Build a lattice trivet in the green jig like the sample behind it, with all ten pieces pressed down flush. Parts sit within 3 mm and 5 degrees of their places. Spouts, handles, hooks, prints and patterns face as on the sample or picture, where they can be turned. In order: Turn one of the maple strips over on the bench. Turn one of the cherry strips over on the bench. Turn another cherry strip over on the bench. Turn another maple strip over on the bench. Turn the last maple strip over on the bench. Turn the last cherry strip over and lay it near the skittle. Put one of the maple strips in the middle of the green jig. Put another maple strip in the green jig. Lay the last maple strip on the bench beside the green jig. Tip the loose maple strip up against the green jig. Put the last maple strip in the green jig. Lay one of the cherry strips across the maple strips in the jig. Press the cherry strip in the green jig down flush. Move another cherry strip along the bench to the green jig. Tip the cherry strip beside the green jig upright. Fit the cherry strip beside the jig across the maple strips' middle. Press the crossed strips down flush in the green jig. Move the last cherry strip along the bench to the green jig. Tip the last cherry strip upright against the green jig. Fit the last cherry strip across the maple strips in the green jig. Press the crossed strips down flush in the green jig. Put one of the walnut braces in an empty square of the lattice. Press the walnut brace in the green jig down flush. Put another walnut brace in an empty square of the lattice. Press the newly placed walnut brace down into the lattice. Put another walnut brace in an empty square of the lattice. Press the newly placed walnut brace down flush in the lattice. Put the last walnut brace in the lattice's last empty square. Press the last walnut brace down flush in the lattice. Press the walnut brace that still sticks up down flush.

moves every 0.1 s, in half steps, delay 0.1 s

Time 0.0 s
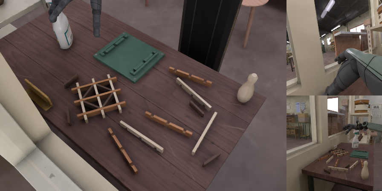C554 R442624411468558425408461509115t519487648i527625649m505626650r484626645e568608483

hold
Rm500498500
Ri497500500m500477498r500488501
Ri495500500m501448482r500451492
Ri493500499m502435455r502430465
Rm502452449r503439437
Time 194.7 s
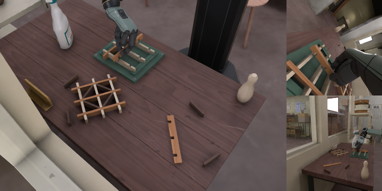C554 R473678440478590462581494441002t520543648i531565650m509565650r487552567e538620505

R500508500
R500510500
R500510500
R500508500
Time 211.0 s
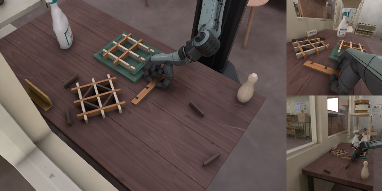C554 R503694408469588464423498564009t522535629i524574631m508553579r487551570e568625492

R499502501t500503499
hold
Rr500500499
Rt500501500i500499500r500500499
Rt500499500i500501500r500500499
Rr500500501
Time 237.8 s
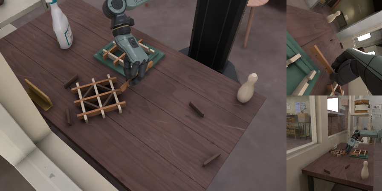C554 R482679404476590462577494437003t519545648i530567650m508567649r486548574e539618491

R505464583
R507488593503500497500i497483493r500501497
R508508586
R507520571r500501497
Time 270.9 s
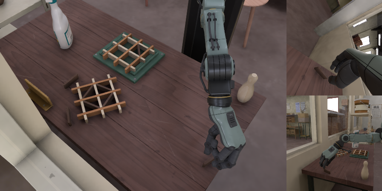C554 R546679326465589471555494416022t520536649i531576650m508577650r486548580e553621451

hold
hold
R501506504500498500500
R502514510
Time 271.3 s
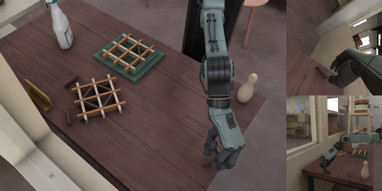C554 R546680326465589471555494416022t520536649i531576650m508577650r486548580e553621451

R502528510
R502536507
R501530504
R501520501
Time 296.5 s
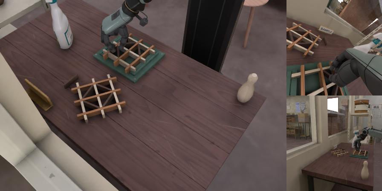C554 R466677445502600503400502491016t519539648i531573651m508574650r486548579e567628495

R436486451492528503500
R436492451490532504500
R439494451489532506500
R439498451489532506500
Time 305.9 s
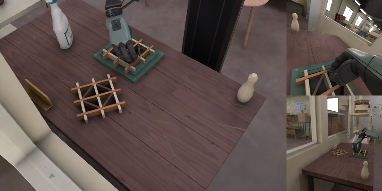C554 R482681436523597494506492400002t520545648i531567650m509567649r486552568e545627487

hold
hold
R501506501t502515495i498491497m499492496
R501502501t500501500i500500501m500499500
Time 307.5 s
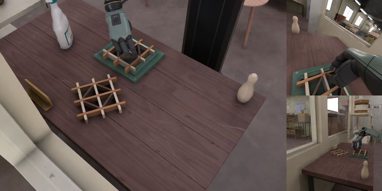C554 R482676436522597495506493400012t520540648i531572650m509571649r486549574e546628487

Ri500498500m499499500r500500504
R497498497503500508500t499504500i500495500m499496500r500500502
R496498496504498518500t499505500
R494500494507498524500t500505500i500495500m500496500
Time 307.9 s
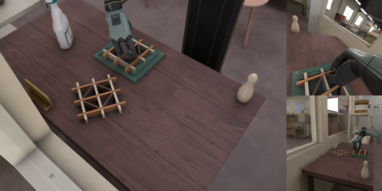C554 R481675436520598496507494400009t520541649i531570650m508570649r486549580e546628487

R496502496507498527500t500505500i500495500m500496500
R496504496507498524500t500505500i500495500m500496501
R499508496506498517500t500504500m500496501
R499512499502498510500t500504499i499497499m500498499
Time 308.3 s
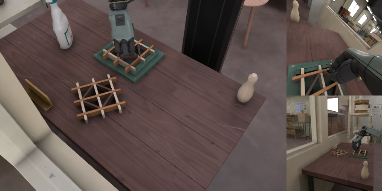C554 R479676435502600501509501400000t519548649i531564650m508565650r486549580e553628488

R501514501t501514495i498493497m500494496r500500497
R501516501500500500500t502521492i498490496m499491495r500500496
R501518501t505532485i496483493m499485492
R501524501r500500497
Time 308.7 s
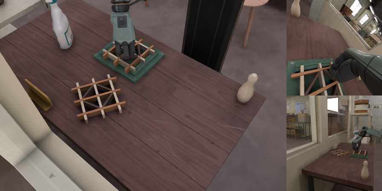C554 R479678435497600502510502400000t519552648i530561650m508563649r486549577e554628488

R501530501r500500497
R503530503r500500497
R504532501r500501497
R506532503r500501497
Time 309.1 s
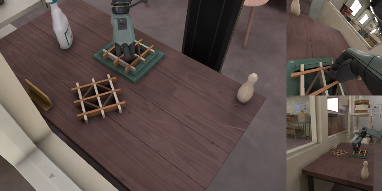C554 R479680435497600502509502400000t519552648i530560650m511563650r486549574e554628488

R506532503r500501497
R506534503r500501497
R506540506r500501497
hold
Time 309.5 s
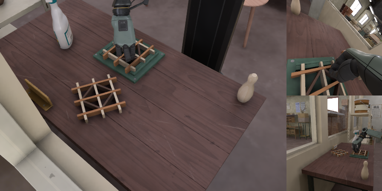C554 R479682435496600501509502400000t519552648i530560650m511563650r486550570e555628488

R506540503r500501498
hold
hold
R506522503
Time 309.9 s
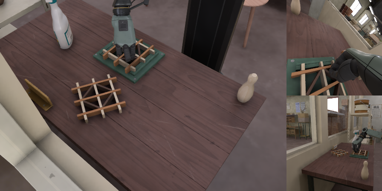C554 R479682435496600501509502400000t519552648i530560650m511563650r486551567e555628489

R506504503
R503494503
R501484504
R499468516t504528486m496486492
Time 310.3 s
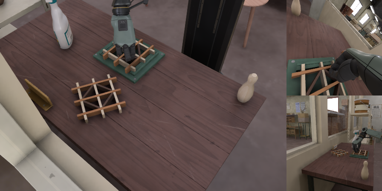C554 R479681435497600502509503400000t519553648i530560650m511563649r486551567e555628488

R496458527t502516494i499493497m497492496r500500502
R493464541t503517493i498492496m497491496r500499503
R494474547t503521491i498490495m497489495
R496484538t504524490i497489495m498488494
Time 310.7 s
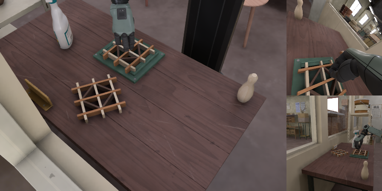C554 R478673442497600502509502400000t519553648i530561650m509562650r486551569e555628489

R499490524t504527488i497487494m498487493r500500499
R500496511r500501499
Rt503517493i498492497m499492496r500501497
Rt503511495i498495498m501495497r500501497
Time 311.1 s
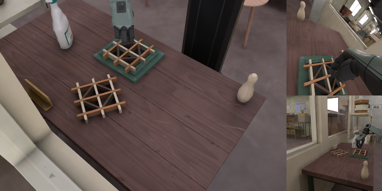C554 R478671447497600502509502400000t519555647i531560649m506561649r486551569e555628489

Rt502504498i499498499m501499499r500501497
R500500500t501498499i500501500m501501500r500501498
R499500501r500500502
R496504507r500498504
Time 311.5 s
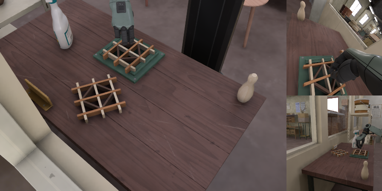C554 R478671447497600502510502400000t519552647i532562650m507563649r486552566e555628489

R495510514t500501500i500499500r500498505
R490516527r500498504
R486520537r500499503
R485526541
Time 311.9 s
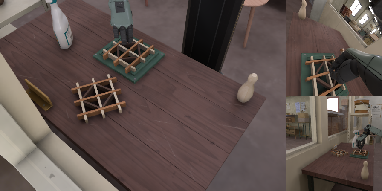C554 R476673452497600502510502400000t519551647i532562650m507563649r486550571e554628489

R486528537m500499500
R492526523t500502500r500500501
R497520509i499499500
R500512503
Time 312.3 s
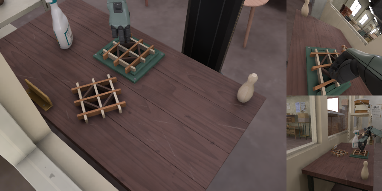C554 R474679458498600502509502400000t519551648i532562650m507563650r486549573e553628489

R500508500i499498499
hold
R501504499i499497499
Ri499496499
hold
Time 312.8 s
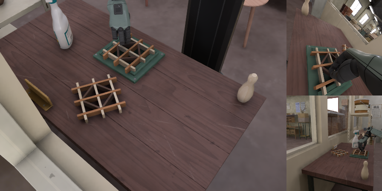C554 R474681458497600502509502400000t519551648i531562650m507562649r486549573e553628489

hold
R500492500
R500482497
R500480477i499499499
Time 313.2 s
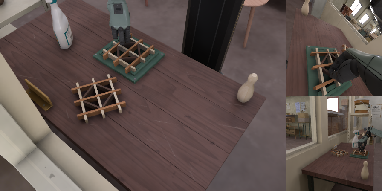C554 R474679458497600502509502400000t519551648i531561650m507562650r486549573e553628489

R498486456t500502499
R495494448
R497504449
R498514467
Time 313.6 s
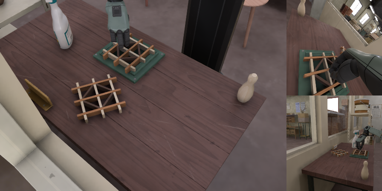C554 R473677449497600503510503400000t519551648i531562650m507563650r486549573e551628488

R498518487
R500516497
R500512500
R503508500
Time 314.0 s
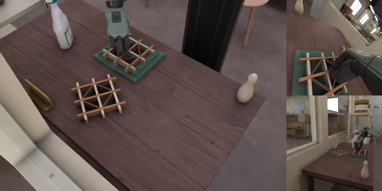C554 R473681446497600502510503400000t519551648i531562650m507563650r486549573e551628488

R503508500
hold
Ri500499500m500499499
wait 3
R504510501
hold
Rt500502499m501499500
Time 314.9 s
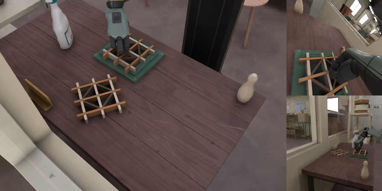C554 R473681445497600502509502400000t519551648i531560650m507562649r486549573e551628488

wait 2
R506510500
Ri501501500
hold
Rt500502499
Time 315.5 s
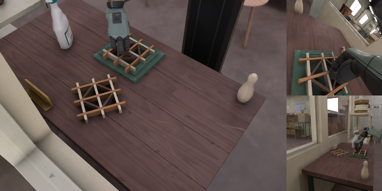C554 R473681445497600502509502400000t519550648i531560649m508562650r486549573e551628488

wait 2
R501504501t499500500i501503501m499500500r500500501
R500498500t499494501i502509502m500506501r500499503
R499490499t499487501i501513502m500512501r500499506
R500480500499500501500t499485500i501514501m500513500r500499506
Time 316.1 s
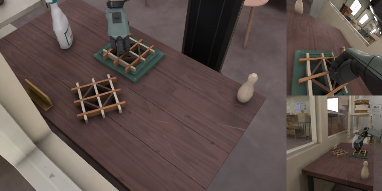C554 R473680445497600502509502400000t518547648i532565650m508565650r486549575e551628488

R503470503493506507500t500490500i499510500
R504466504486512514500
R507466510483516520500
R510470513482516521500t501500500
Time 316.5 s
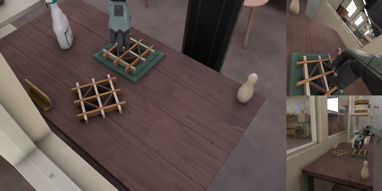C554 R473674445490599495503496400022t518535648i532577651m508576650r486548580e556628489

R513474515480518523500i499499499
R514478520482518524500
R517482522483516523500t501501501
R519486524483516523500
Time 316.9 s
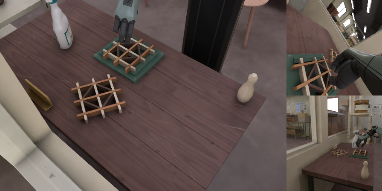C554 R476668449472594484492481402022t519535648i531576650m508576650r486548580e573627489

R520488525485518524500
R520488525488518524500
R517490522490512519500
R513492518494508511500
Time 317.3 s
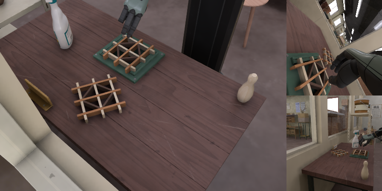C554 R479664454453586478485468407021t519536649i531576650m508576650r486548580e590623485

hold
R500500503
hold
hold
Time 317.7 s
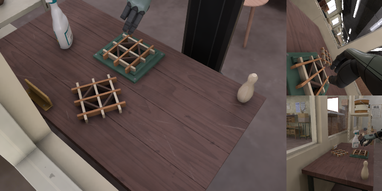C554 R480663456450584478484466407021t519536649i531576650m508576650r486548580e594621482

hold
hold
hold
hold
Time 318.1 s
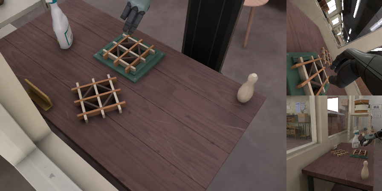C554 R480663456450584478484466407021t519536649i531576650m508576650r486548580e594621482

hold
hold
hold
hold
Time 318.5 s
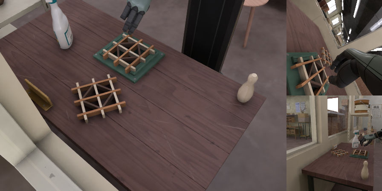C554 R480663456450584478484466407021t519536649i531576650m508576650r486548580e594621482

done
